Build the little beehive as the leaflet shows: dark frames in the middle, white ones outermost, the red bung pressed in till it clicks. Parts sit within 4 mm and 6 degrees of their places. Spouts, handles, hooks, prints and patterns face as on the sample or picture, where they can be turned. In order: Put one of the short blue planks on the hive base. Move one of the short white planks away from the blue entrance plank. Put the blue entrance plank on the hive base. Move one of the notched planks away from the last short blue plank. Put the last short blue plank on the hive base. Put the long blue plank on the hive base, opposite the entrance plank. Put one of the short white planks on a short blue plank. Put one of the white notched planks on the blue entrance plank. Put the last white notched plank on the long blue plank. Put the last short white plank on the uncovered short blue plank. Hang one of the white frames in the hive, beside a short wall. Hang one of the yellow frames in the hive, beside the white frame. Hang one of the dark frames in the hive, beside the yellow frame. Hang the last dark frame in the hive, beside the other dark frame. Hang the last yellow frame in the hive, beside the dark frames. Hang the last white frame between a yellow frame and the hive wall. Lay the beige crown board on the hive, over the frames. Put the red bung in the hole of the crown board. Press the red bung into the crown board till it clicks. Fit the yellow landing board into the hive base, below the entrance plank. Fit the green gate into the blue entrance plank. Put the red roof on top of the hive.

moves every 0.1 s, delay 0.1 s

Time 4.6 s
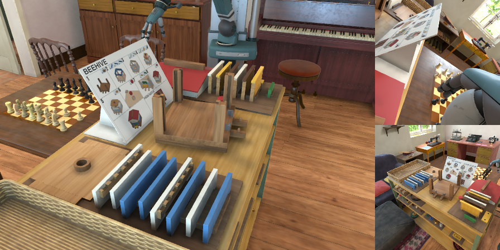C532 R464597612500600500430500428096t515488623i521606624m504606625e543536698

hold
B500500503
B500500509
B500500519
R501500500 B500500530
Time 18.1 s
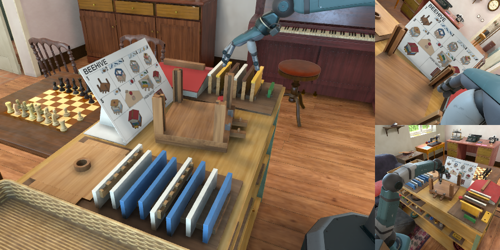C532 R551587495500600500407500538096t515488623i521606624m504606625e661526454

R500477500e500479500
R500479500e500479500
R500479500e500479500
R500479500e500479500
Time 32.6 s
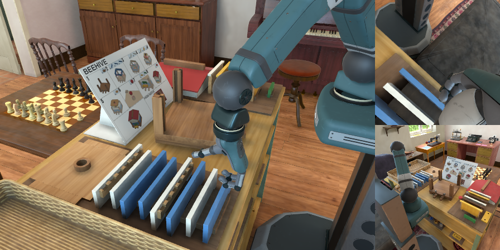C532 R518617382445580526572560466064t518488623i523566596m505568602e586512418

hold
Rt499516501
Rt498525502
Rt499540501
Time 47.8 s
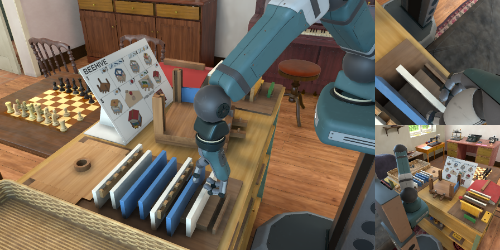C532 R509626385445580524573560468009t517545622i523567596m505570602e578519417

hold
R502507501
R503515501
R503520501
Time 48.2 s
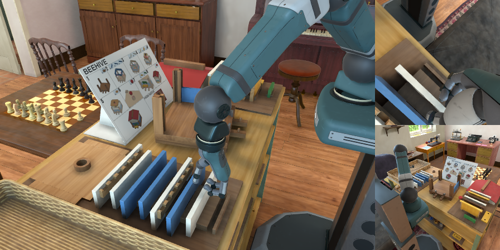C532 R509628385445580524573560468009t517545622i523567596m505570602e578520417

R501520501
R500517501
R499512501
R499506500
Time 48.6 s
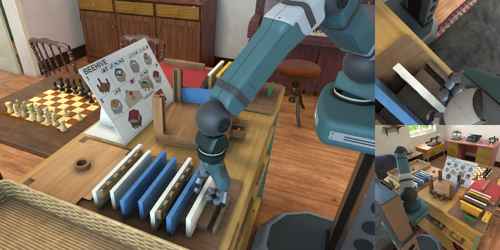C532 R510636385445580524573560468009t517545622i523567596m505570602e575524416

hold
hold
hold
Rt502513494
hold
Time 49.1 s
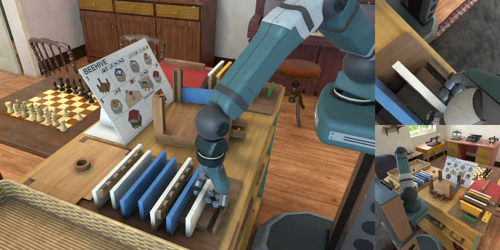C532 R509637385445580524573560468009t517545622i523567596m505570602e575524415

Rt503513493
Rt503512493m500499500
Rt502512493i500499500
hold
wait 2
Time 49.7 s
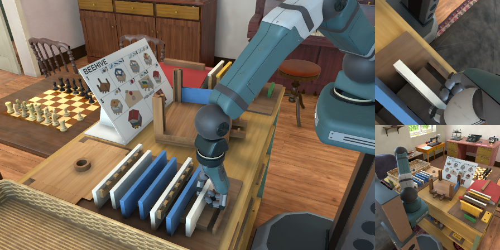C532 R509637385445580524573560468002t518552619i523568596m505571601e575524415

hold
R500489501
R500477501
R500464500
R502458499
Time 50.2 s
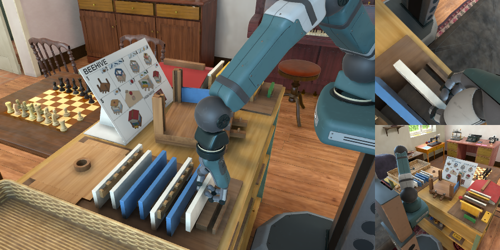C532 R509628385445580524573560468002t518553619i523568596m505571601e578520417

R509467496500499500500
R516484493500498500500
R521506491501497499500
R521521491501497499500
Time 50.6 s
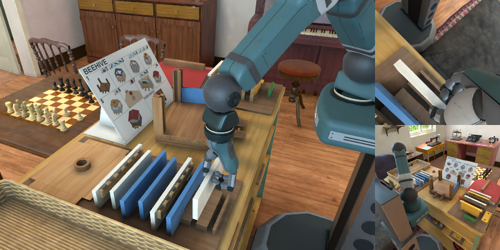C532 R515621383444580523574560471002t518553619i523568596m505571601e583514418

R515523494
R507517498
R503509499
hold
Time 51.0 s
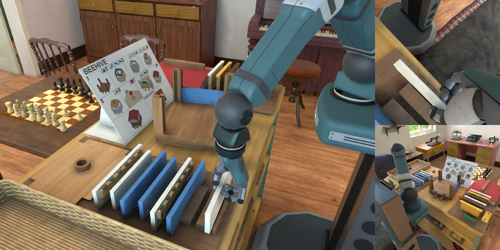C532 R519629381445580522575560472002t518553619i523568596m505571601e583516415

R500500500
hold
hold
R499505500499501501500
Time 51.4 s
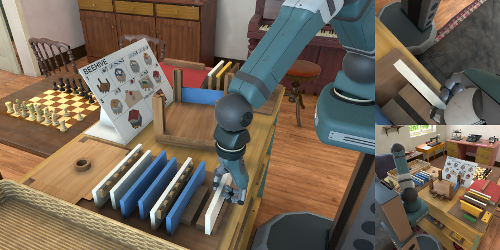C532 R519629381445580522575560472002t518553619i523568596m505571601e583516415

R499510500499502501500
R499513501
R499514500
R500513500
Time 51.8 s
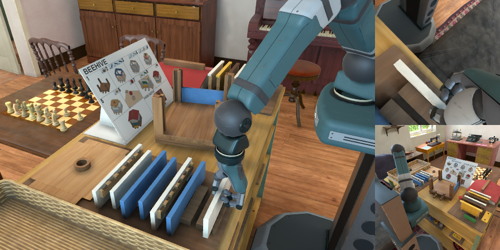C532 R519634381444580523574560470002t518553619i523568596m505571601e581519414

R500510500
R501506501
hold
R500499500
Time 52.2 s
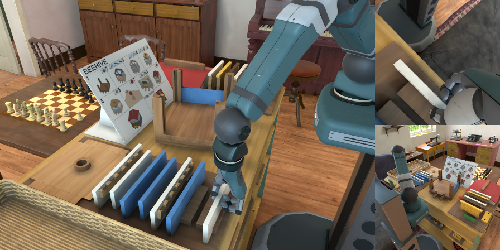C532 R519637381444580522574560470002t518553619i523568596m505571601e580520413

hold
Rt498490504i500499500m500499500
Rt498486505
Rt498486505
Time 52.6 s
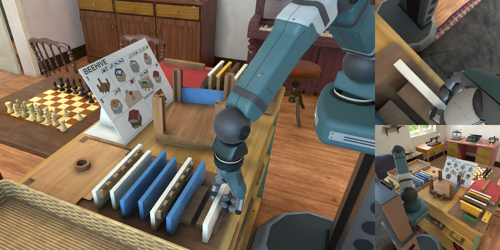C532 R519637381444580522574560470008t517546621i523567596m505570601e580520413

Rt499494502i500501500m500501500
Rt500502500
Rt501505499
Rt501505499
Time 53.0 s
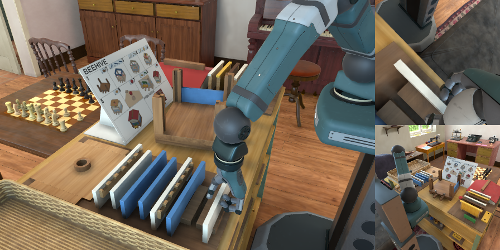C532 R519637381444580522574560470013t516542623i523568596m505571601e580520413

Rt500503499
hold
hold
R501490500
R502478500
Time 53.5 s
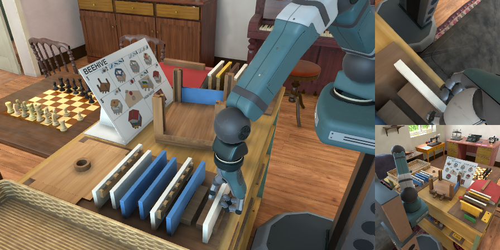C532 R519635381444580522574560470010t517545622i523568596m505571601e580519414

R500466501
R494461503
R478473509500501500500
R465492515500502500500
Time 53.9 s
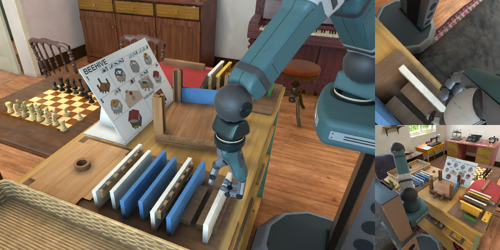C532 R517622382444580522574560470010t517545622i523568596m505571601e584514417

R461506517
R465512515500501500500
R475510511500501500500
R484507507
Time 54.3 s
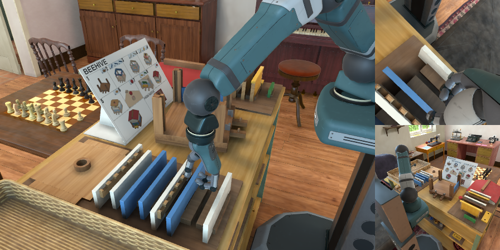C532 R502625388445580524574560469010t517545622i523568596m505571601e576520419

R492504504
hold
hold
hold
hold
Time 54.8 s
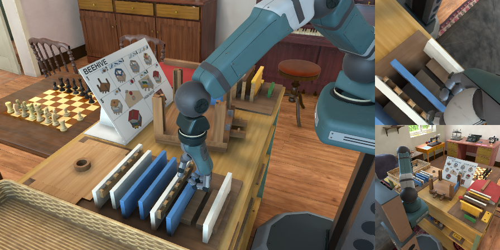C532 R499626390445580524573560468010t517545622i523568596m505571601e573523420

Rt501504499
hold
hold
hold
hold
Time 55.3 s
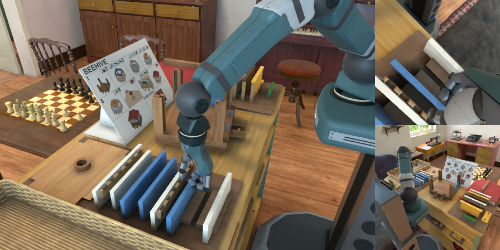C532 R499626390445580524573560468006t517549621i523568596m505571601e573523420

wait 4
R500507500
R501515499
R501520499
R500520499
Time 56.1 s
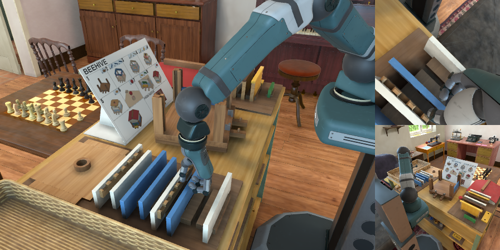C532 R499631390445580524573560468006t517549621i523568596m505571601e572526419

R500517500
R499512501
hold
hold
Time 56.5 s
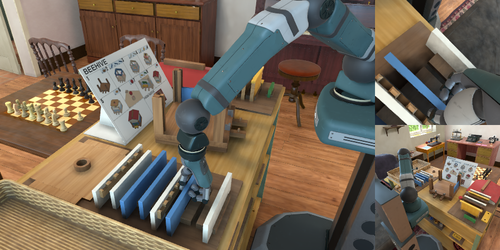C532 R499637390445580524573560468006t517549621i523568596m505571601e570528418

R500500500
hold
Rt502511494
Rt502513493
Rt502513493
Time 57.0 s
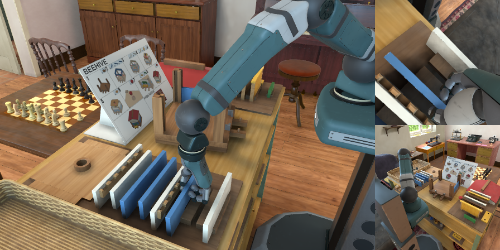C532 R499637390445580524573560468002t518553619i523569596m505572601e570528418

Rt502512492i500499500m500499500
Rt502512492
hold
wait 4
R501489500
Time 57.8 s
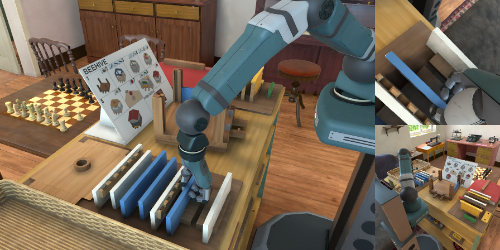C532 R499637390445580524573560468001t518555618i523569595m505572600e570528418

R501476500
R501463500
R500456500
R500453502500503500500
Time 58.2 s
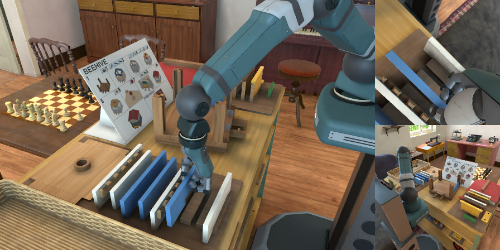C532 R499625390445580524573560468001t519555618i523569595m505572600e573524419

R502454506500506500500
R505464513500510500500
R506476518500515500500
R507485521500518500500
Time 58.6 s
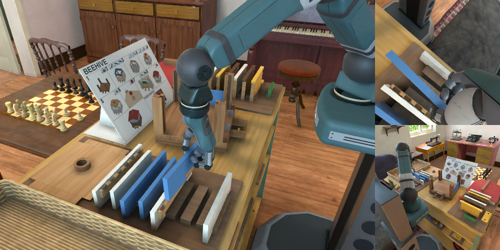C532 R501608395448580531568560458001t519555618i523569595m505572600e579514424

R508490521500518499500
R508492521500518499500
R508492521500518500500
R508492521500518500500
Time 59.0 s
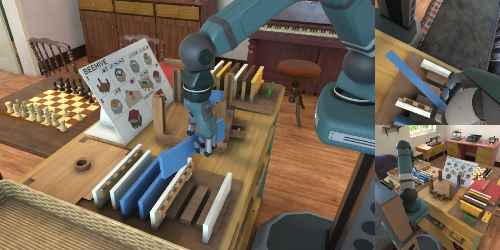C532 R504604403457580543556560443001t519555618i523569595m505572600e582511428

R508492521500518500500
R508492520500519499500
R508492520500519499500
R508492520500518500500
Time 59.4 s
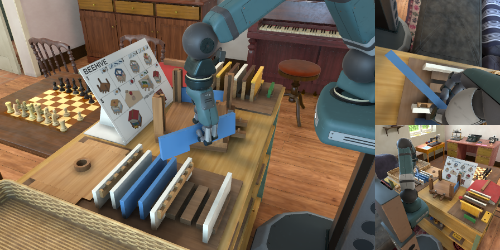C532 R509600413473580554537560429000t519555618i523568595m505572600e585506433

R508493519500516500500
R506494515500513500500
R504496510500509500500
R502497505
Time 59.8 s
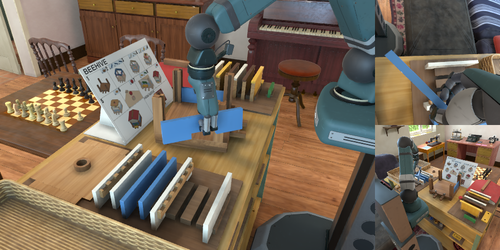C532 R512598420483580558522560423000t519555618i523568595m505572600e588503437

hold
hold
hold
R503498506500506499500
R505495512500511499500
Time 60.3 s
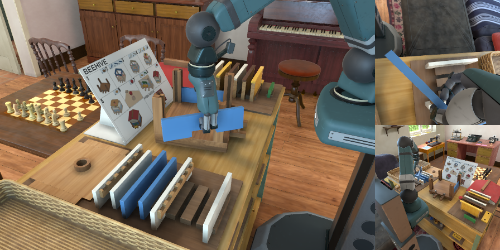C532 R513598421484580558521560423000t519555618i523568595m505572600e588503437

R507492518500515500500
R508490520500517500500
R509490521500519499500
R509491521500519499500
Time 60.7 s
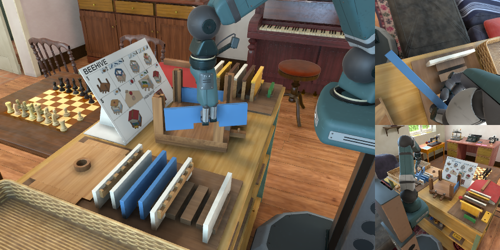C532 R516595427496580560505560420000t519555618i523568595m505572600e591501440

R509491521500519499500
R509490521500518499500
R509490521500518499500
R509491521501519499500
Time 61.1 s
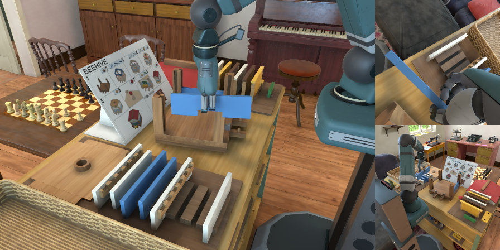C532 R521591437516579559482561423000t519555618i523568595m505572600e595498445

R509491520501519499500
R508491520501518499500
R508491520501518499500
R509493520501519499500
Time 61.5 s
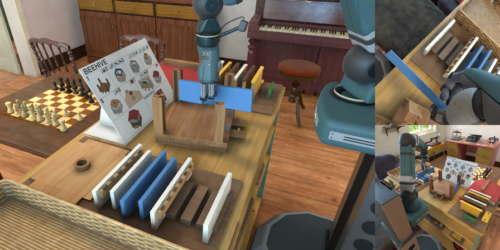C532 R525587446533579552462562431000t519555618i523568595m505572600e599496449

R509496520501519499500
R509498520501518499500
R508499520501518500500
R508499520501518500500
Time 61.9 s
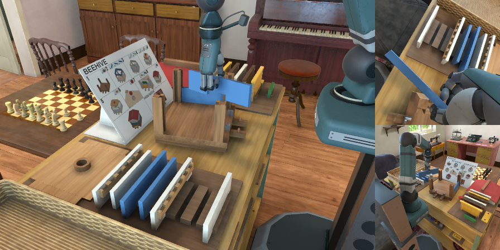C532 R530585454547578542446563445000t519555618i523568595m505572600e602495452

R508498520501519499500
R508499520501519499500
R508499520501518499500
R508499519501518499500
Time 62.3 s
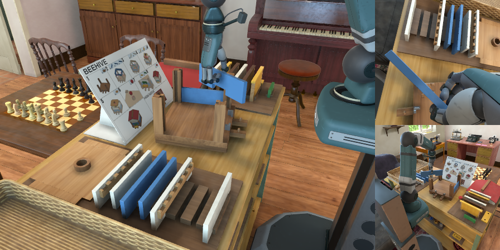C532 R534585462558577528433564462000t519555618i523568595m505572600e604494455

R508499519501518499500
R508499519501518499500
R508499520501519499500
R508499519501519499500
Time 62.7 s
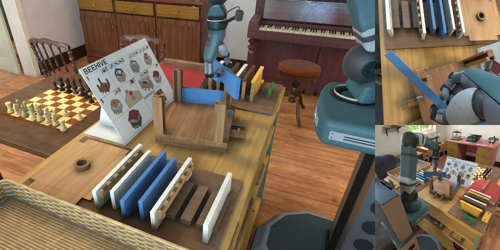C532 R537585469564576514427565480000t519555618i523568595m505572600e605493457

R507499519501518499500
R507500519501518500500
R507501519501518500500
R507502517501516499500
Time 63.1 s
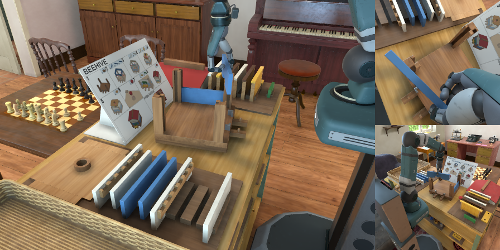C532 R541585478566575494425566504000t519555617i523568595m505572600e608493460

R504507512500511499500
R502510506500506499500
R501507502500503500500
hold
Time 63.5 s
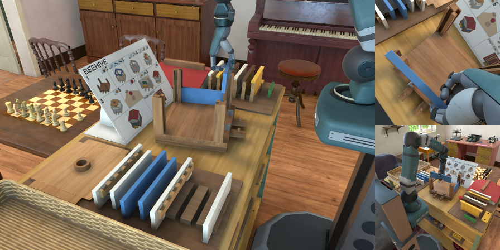C532 R543588482565574485427567515000t519555617i523568595m505572600e607493462

hold
hold
R499505499500499500500
R498509498
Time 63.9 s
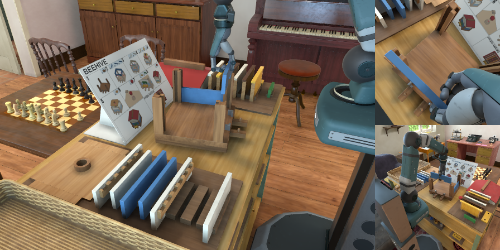C532 R543588482565575485427567516000t519555617i523568595m505572600e607493462

R498509498500499500500
R499507499
R501505500
R501504500
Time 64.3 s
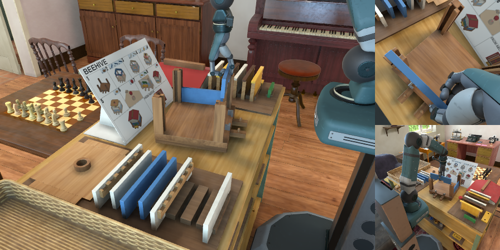C532 R542591481565574485427567515000t519555617i523568595m505572600e605494462

R500503500
hold
hold
hold
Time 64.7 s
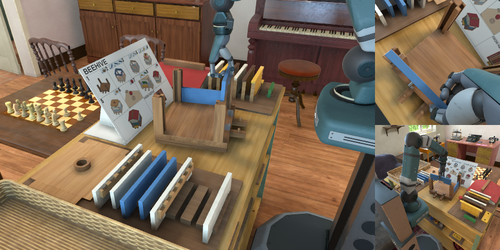C532 R542593481565574485427567515000t519555617i523568595m505572600e605494462

R500501502
R501502503
R501503503
R500504501
R500505500
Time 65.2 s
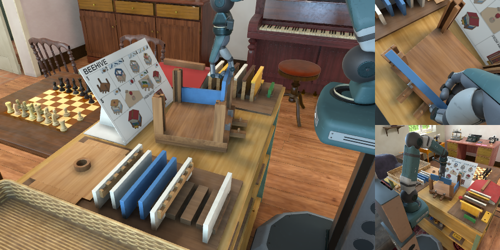C532 R543594482565574485427567515000t519555617i523568595m505572600e604494463

R500505500
hold
hold
R500500500
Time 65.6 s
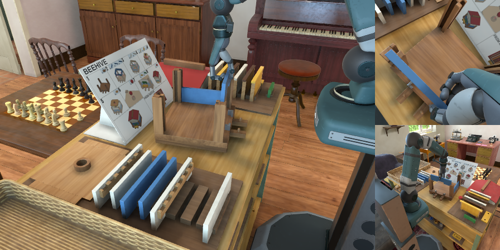C532 R543595482565574485427567515000t519555617i523568595m505572600e604495463

hold
R500501500
R500508499500500499500
R500515499
R499520499
R500522499
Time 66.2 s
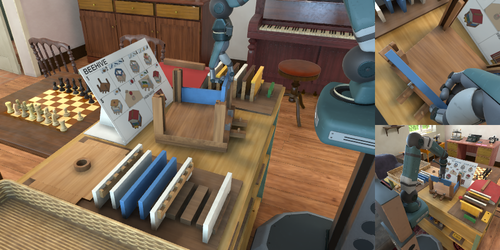C532 R542600482566574485428568515000t519555617i523568595m505572600e601496464

R500523499
R500524500
R500525501
R501526500
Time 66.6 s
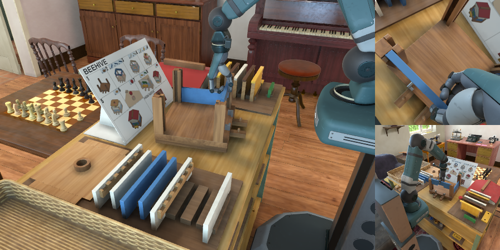C532 R542608481566574485428568515000t519555617i523569595m505572600e597498465

R500526500
R500526500
R500526500
R500523501
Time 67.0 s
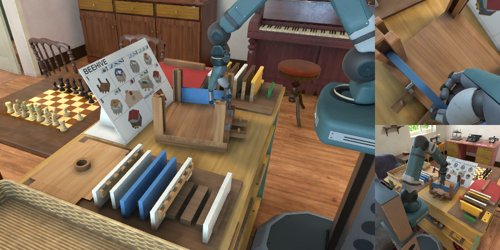C532 R542621481566574485428568515000t519555617i523569595m505572600e589503468

R500517501
R501511500
hold
R500501500
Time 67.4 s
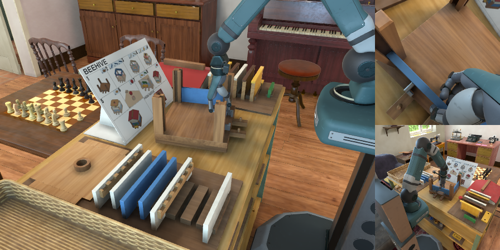C532 R542627481566574485428568515001t519555617i523569595m505572600e586505469

hold
hold
Rt502489505i500499500m500499500
Rt502486506
Rt502486506
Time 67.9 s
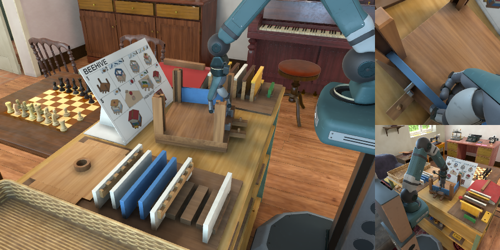C532 R542628481566574485428567515004t520551620i523569595m505572600e586505469

Rt501486505i500501500m500501500
Rt499489503
Rt498493502
Rt498498500
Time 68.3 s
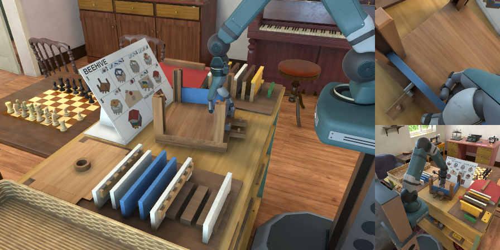C532 R542628481566574485428567515020t521536626i523569595m505572600e586505469

Rt497503499
Rt497505499
Rt497504499
Rt498503499
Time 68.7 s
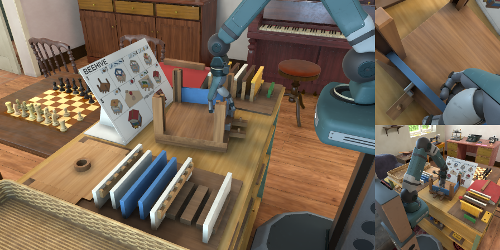C532 R542628481566574485428567515019t516537625i523569595m505573600e586505469

hold
R500498500
R499488501t500501500
R498476500
R498462499500499500500
